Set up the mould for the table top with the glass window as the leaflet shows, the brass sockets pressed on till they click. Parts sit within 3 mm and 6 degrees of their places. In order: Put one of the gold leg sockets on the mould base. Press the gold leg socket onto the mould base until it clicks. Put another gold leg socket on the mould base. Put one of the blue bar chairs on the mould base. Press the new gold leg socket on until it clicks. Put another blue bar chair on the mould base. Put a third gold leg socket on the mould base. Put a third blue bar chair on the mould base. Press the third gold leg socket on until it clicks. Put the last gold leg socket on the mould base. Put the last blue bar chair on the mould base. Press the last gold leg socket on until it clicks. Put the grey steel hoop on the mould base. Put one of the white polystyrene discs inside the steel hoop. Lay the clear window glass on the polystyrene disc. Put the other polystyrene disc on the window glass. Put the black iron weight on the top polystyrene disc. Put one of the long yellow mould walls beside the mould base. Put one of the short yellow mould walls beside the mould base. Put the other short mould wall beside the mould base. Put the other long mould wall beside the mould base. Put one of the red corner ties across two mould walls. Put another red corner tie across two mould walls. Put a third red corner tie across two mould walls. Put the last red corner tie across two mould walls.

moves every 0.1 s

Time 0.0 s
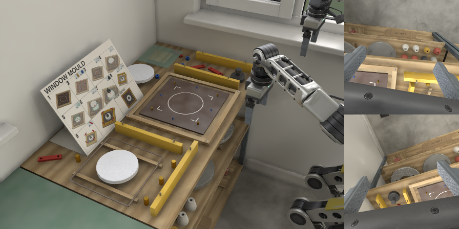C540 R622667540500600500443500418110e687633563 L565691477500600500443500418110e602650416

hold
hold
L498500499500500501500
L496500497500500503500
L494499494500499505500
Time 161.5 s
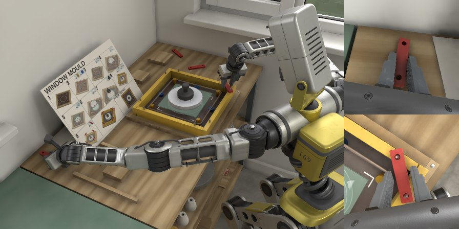C540 R556732575490594531596500530028e629684582 L377745485433554550560500580019e484704443

hold
hold
R500493500 L506489497
R500486500 L514477494
R500482500 L523467491
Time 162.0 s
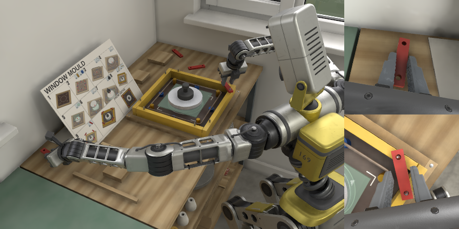C540 R556729575490594531595500530028e629683582 L380741484433555550559500580019e485700436

R500483500 L530465492501500500500
R500489500 L535465493
L537466495
L537469497
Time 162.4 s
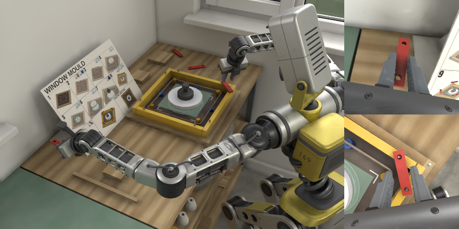C540 R556724575490594531596500530028e629681581 L396725481432554550559500581019e493701417

L535473499
L532478501
L530483503
L532484506
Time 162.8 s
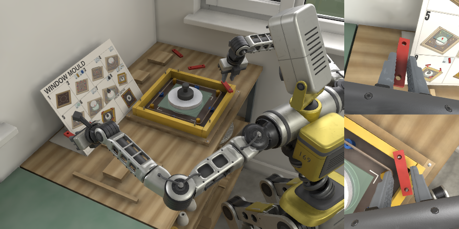C540 R556725575490594531596500530028e629681581 L410716481433554550559500581019e499706409

L537484508
L542484511
L543487515e506507495
L535496523
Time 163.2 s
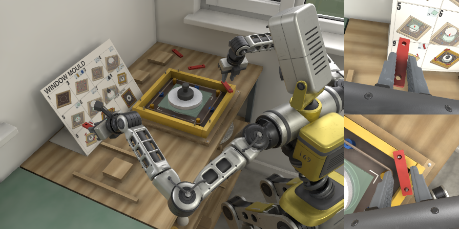C540 R556724575490594531596500530028e629681581 L427710486432554550559500581019e503709405

L521506529
L501516527
L486519520
L486513510
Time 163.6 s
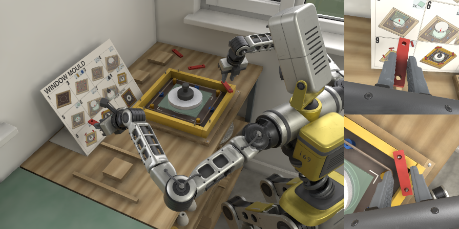C540 R556725575490594531596500530028e629681581 L427716496433555550559500580019e500706408

L494505504
hold
hold
B500500501
B500500507
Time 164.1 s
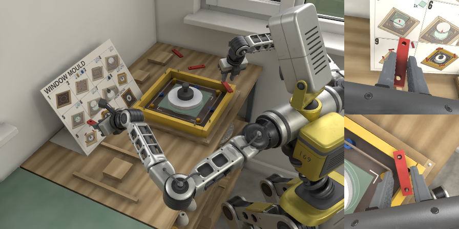C540 R556725575490594531595500530028e629680581 L426717496433555550559500581019e499705409

B500500517
B500500530
R499500499 L500500498 B500500542
B500500553
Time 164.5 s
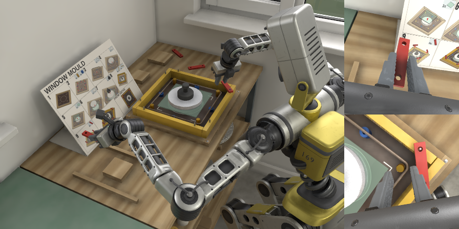C540 R546725569487594530592500539028e620680583 L425717477428555543551500586019e505705400

R499500499 L500500498 B500500562
B500500569
B500500574
B500500578
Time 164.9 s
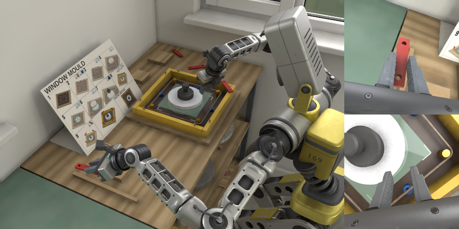C540 R528725553481594527582500557028e598680582 L428717438421555527532500595019e521705380

L500499499 B500500579
B500500577
L500500500 B500500574
B500500569
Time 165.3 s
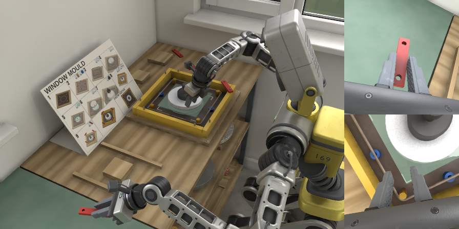C540 R512725532476594522567500574028e574680576 L441716398417555509510499599019e545705362

B500500561
B500500552
L500500501 B500500542
L499500501 B500500530
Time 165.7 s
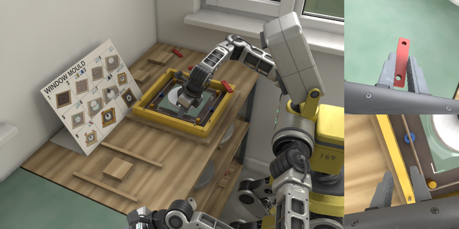C540 R504725517473594518556500583028e558680569 L454717374416554497496499600019e564705353

B500500517
R500500501 L499500502
hold
R500500501
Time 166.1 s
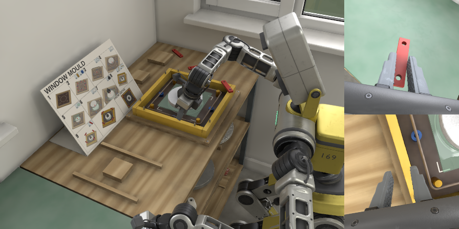C540 R504725515472594518554500584028e555680567 L455717371416555495494500600019e567705351

hold
hold
R500484502501501500506 L500500516500502500500
R500468506501502501500 L500501533500504500500
R500459516502502502500e512475503 L500500546500506500500
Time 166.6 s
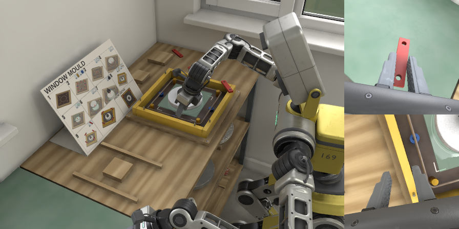C540 R504718516472594519555499583034e556677567 L455717378416555497497500600019e565704352

R500462528502503502500e518472509 L501501553500508500500
R499472542503504502500 L501501557500510500500
R499487551503504502500 L501501557500511500500
R500500555503504502500 L500501558500512500500
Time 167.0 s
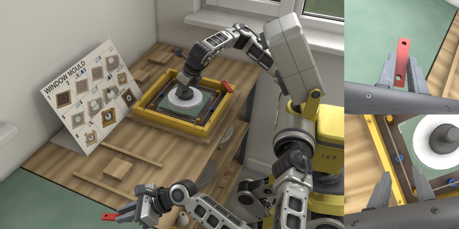C540 R504706532470592524559498581034e564670574 L456717401417555508510500600019e558701354

R500507555504505502500 L500500558500513500500
R500511555504505503500 L501501558500514500500
R499511555504505503500 L502501558500514500500
R500511555505506503500 L502501558500515500500e474487515
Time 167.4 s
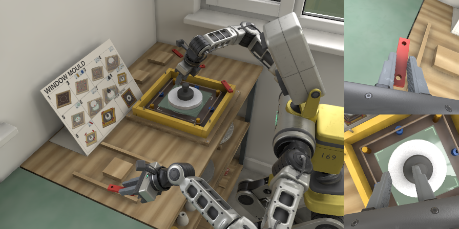C540 R504710556469590531565496576034e574675586 L457718426420555524529500596019e548696358

R499511555505506503500 L501501557501515500500e475486515
R499510555504505504500 L501501557501515500500e473487519
R500510555504506504500 L502502558500515500500e473488520
R500511555505506504500 L503501558500516500500
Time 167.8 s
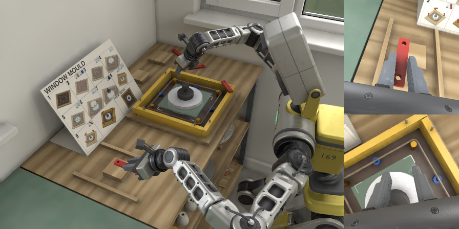C540 R504715579467586539571495570034e584680594 L458718451427555541549500587019e536691367

R499510555505505505500 L502500557500516500500
R500510555505505505500 L503501557500516501500
R500510555504506504500 L503501558500515501500e474491531
R500511554504506504500 L503501557500515500500e475490535
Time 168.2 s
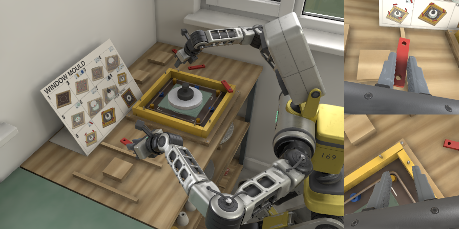C540 R505719603466581548577495564034e591685598 L459719475439555557568500573019e525687379

R499510555504505505500 L503500557500515500500e477492536
R500510555505504505500 L503501556501515500500e479495537
R500509555505504504500 L503501556501514500500
R500510554504505504500 L503501556500513500500
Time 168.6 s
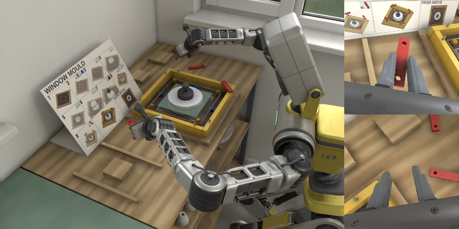C540 R505723626465576555581496558034e596689601 L461719499453555569582500557019e516684395

R500511554503505504500 L503501556500513500500
R499510554503504505500 L503501556500512501500
R499510554504503504500 L502501555500511501500
R499512553503503504500 L503502555500510500500
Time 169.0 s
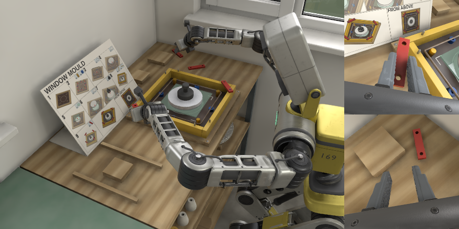C540 R505728650464571561585498552034e595693601 L462720523465555576591500541019e510687415

R499514551503503503500 L502506553500509500500
R499518544502502503500 L502512546501508500500
R499520533502501503500 L501516535501506500500
R499514518501501502500 L500511519500503501500
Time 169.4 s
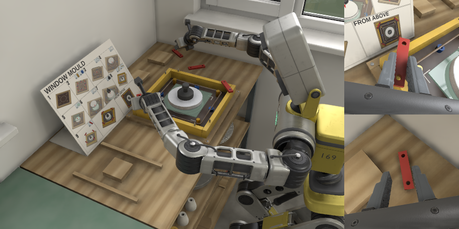C540 R506736669464567564587500550034e590697599 L464724543475555580595499530019e509695434

L500503507
L500499500
hold
R500502500
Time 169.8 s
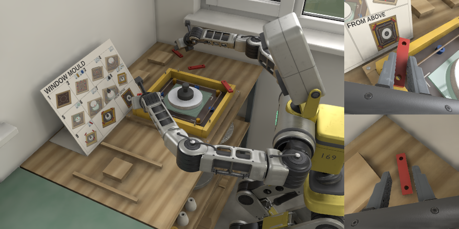C540 R506737670463567565587500549034e588698599 L464725545475555580596500529019e509695436

R500512499 L500502499502499500500
R500522499500499500500 L501504498503498501500
R500523499 L501507498
R500516500e499502500 L501507499
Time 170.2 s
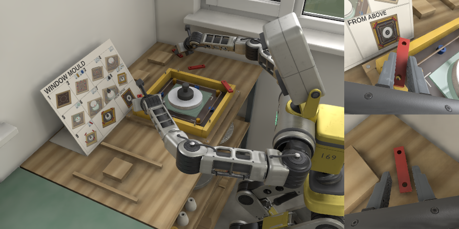C540 R506744670463567564587500550034e589701599 L464727544473552581595500531019e509696434

R500509500 L500508500
L500508500
L500507500
L500506500
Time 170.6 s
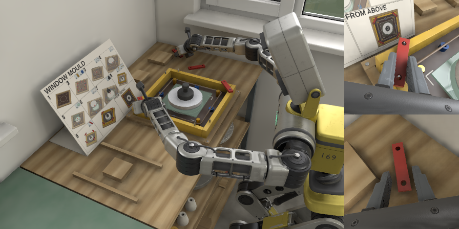C540 R506746670463567564587500550034e588701599 L464730544473552581595500531019e509697434

hold
hold
hold
R499500500500500500465 L500502500500500500510
hold
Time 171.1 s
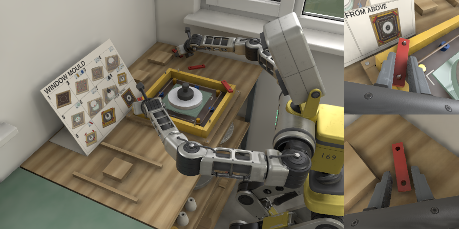C540 R506746670463567564587500550019e588701599 L464731544473552581595500531029e509698434

hold
hold
R500493497500498500500 L500496500
R499480493500493500500 L500490500
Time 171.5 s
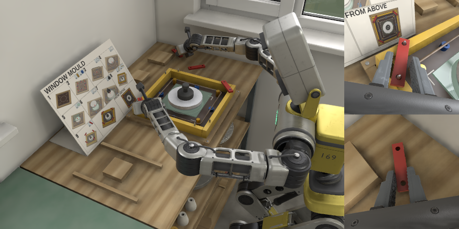C540 R505744669461567564585500552019e589700599 L464730544473552581595500531029e509698434

R498470483500486500500 L500484500
R496469468500478500500 L500482500e501487500
R495474457500472500500 L500485500e501488500
R494479453500469500500 L501492500e500494501
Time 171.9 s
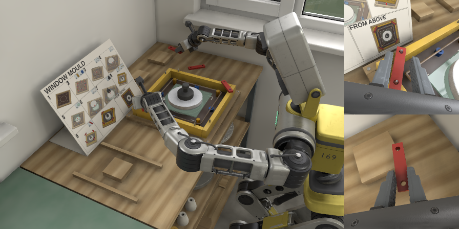C540 R503732655443567548564500577019e601696603 L464723544473552581595500531029e509693434

R494485452500468500500
R495487451500467500500
R496489451499467500500
R496490450499467500500
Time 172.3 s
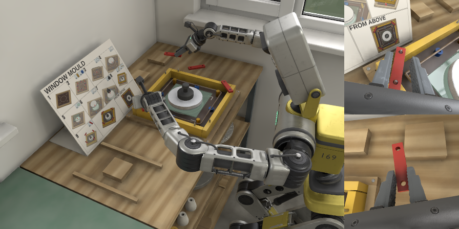C540 R501727637429567521527500596019e609697604 L464723544473552581595500531029e509693434

R497490448500468500500
R498491445500468500500
R498496448499472500500
R499504455499478500500
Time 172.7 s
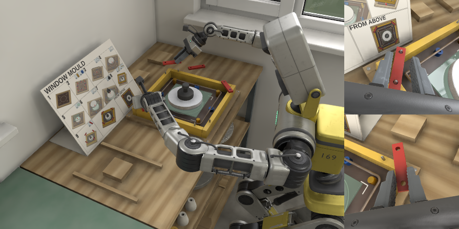C540 R500724613427567485479500598019e609697604 L464723544473552581595500531029e509693434

R499506469500486500500
R500504486500493500500
R500501496
hold
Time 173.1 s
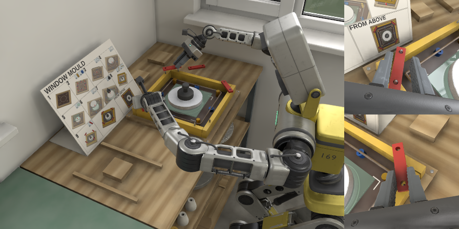C540 R500725607429567478470500595019e609698604 L464723544473552581595500531029e509693434

hold
R500503501500501500500
R500505501
R500507501
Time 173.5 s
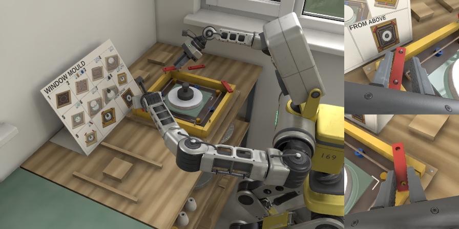C540 R500727607429567478471500596019e609699604 L464723544473552581595500531029e509693434

R500507500
R500508500
R500507500
R500507500
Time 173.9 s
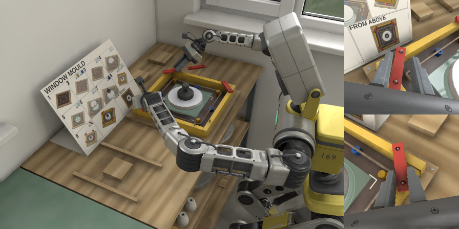C540 R500730607429567478471500596019e609700604 L464723544473552581595500531029e509693434

R500506500
hold
R500501500
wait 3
R500501500500500500516
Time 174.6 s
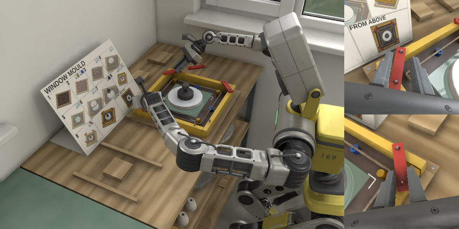C540 R500731607429567478471500596019e609700604 L464723544473552581595500531029e509693434

hold
hold
hold
R500497501
R503487504500501499500
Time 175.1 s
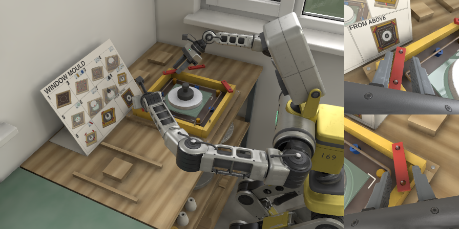C540 R500731607429567478471500596035e609700604 L464723544473552581595500531029e509693434

R507478508501501496500e499488499
R516483519503501490500
R523496528504501485500
R526507531505501483500
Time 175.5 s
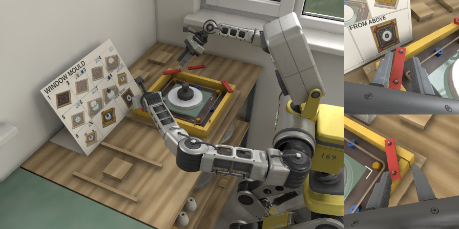C540 R506725614438576482472501596035e608696604 L464723544473552581595500531029e509693434

R525509528505501482500
R523510526505501482500
R523511526505502482500
R524512527506502482500
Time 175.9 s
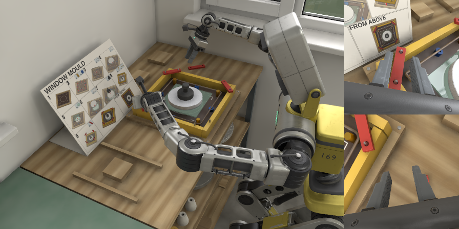C540 R517730626460591488474501597035e603693603 L464723544473552581595500531029e509693434

R524514528506502483500
R522519526505501485500
R519522522504501487500
R511515513502501492500
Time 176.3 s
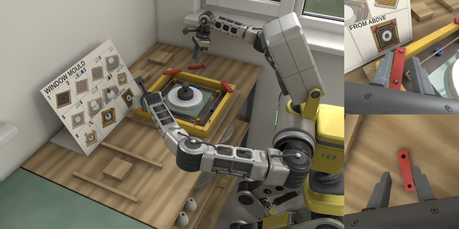C540 R526737637481598495476500597035e598693602 L464723544473552581595500531029e509693434

R503506504
hold
R500500500
R500501500
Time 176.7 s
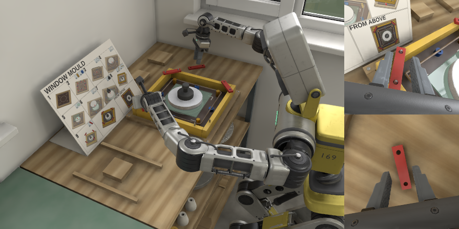C540 R527739638483598496477500597035e597693601 L464723544473552581595500531029e509693434

R500511500501500500500
R500521500
R501522500
R500516500
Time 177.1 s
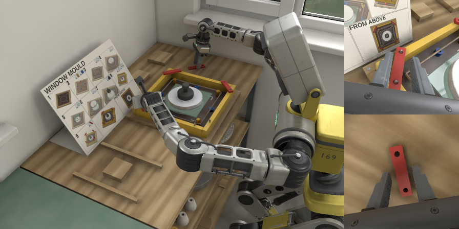C540 R527746638483599496477500597035e598695602 L464723544473552581595500531029e509693434

R500509500
hold
hold
hold
R500500500500500500465
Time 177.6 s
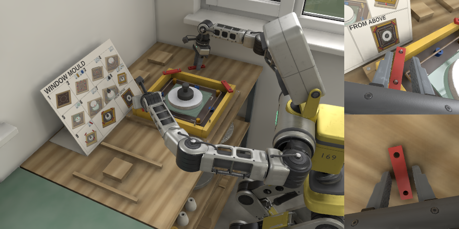C540 R527747638483599496477500597035e598696602 L464723544473552581595500531029e509693434

hold
hold
hold
R500492497
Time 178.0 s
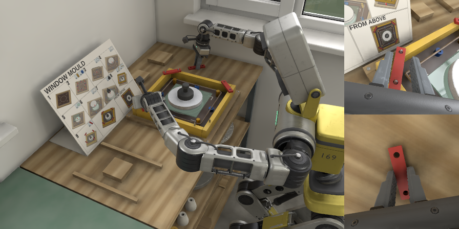C540 R527747638483599496477500597019e598696602 L464723544473552581595500531029e509693434

R500478493
R500468483
R500466469
R500470458
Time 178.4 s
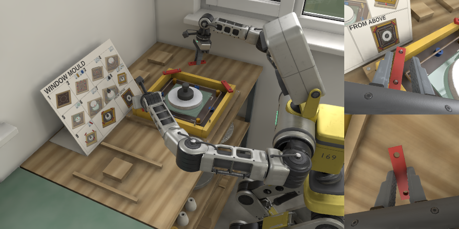C540 R527735628483598497477499597019e601693603 L464723544473552581595500531029e509693434

R499475452500499500500e513489501
R500479449e508492501
R500481448e505493500
R500483448499499500500
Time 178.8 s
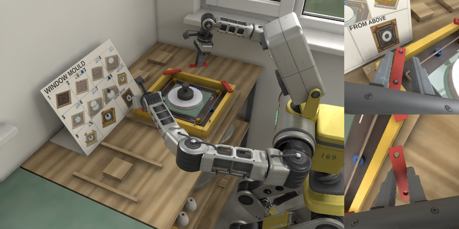C540 R527726607483598497476499597019e606689603 L464723544473552581595500531029e509693434

R499483447
R499482447
R500483448499499499500
R500483448
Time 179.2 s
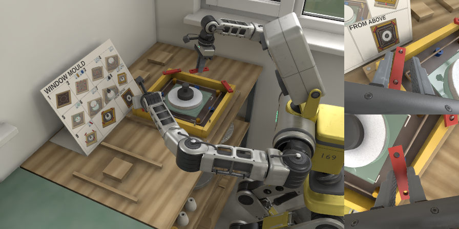C540 R526718584483599496475499597019e603686602 L464723544473552581595500531029e509693434

R499483448
R499483448500499500500
R499483448e480484490
R500482448500499500500e478481487
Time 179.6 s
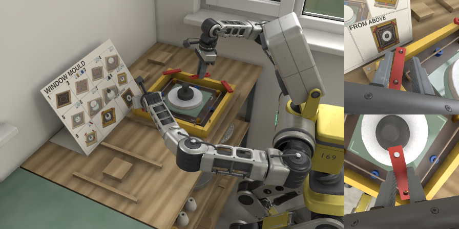C540 R525711562483599496474499597019e595681599 L464723544473552581595500531029e509693434

R500483448499499500500e477481485
R500483448499499500500e476482483
R499483448499499500500e475480479
R499484447500499500500
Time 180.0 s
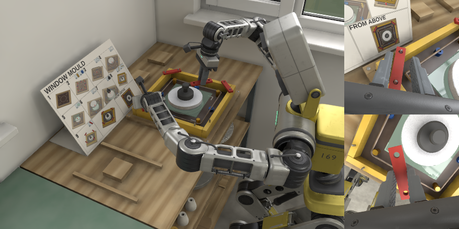C540 R525704540484599496472499596019e585673591 L464724544473552581595500531029e509693434

R499487447500499500500
R500498449
R500515453499499500500
R500531462
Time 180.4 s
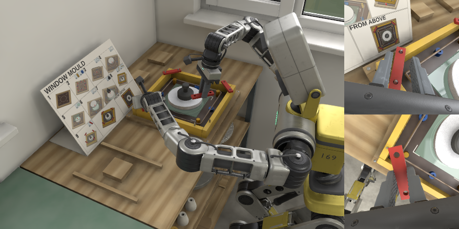C540 R524706519484599496471500596019e574667581 L464723544473552581595500531029e509693434

R500543474
R500548485
R500546493e492515501
R500534497500499500500
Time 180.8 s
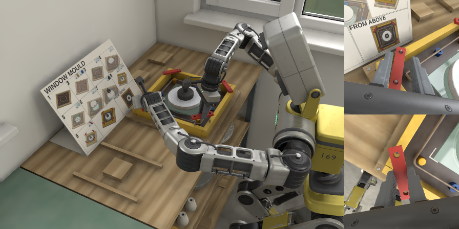C540 R524725513484599495471500596019e568673579 L464723544473552581595500531029e509693434

R500516499
hold
hold
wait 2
R500504501
